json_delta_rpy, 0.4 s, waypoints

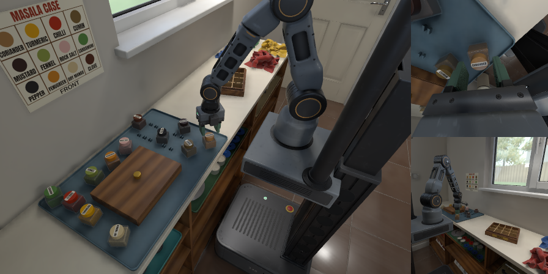R 352 111 86, 0 0 -100, -68 -74 0, 50. Base. Camera 46 734 703, 33 -64 -69, -88 -48 2

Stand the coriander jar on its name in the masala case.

{"arm": {"position": {"x": -1.7, "y": 6.5, "z": -3.5}, "rotation": {"roll": 0.3, "pitch": -0.1, "yaw": 0.1}}}
